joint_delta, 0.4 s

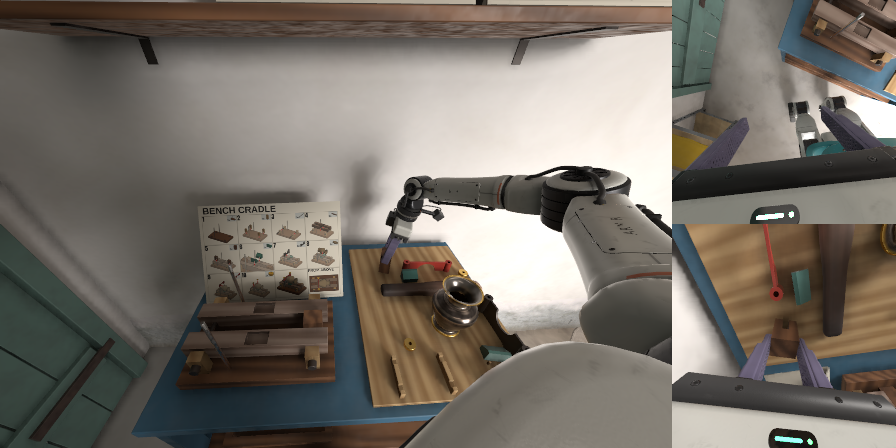R joints 91 66 -112 70 -74 62 139, 516 -491 86, 16 13 -98, -65 76 0, 43. L joints 120 61 -86 129 -59 103 -107, 300 230 347, 0 0 -100, 0 -100 0, 128. Torso joints 357. Base. Head -33 35. Camera 144 -48 603, 68 -44 -58, -54 -84 0

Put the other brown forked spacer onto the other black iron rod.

R552513529564490587399490 B500500500
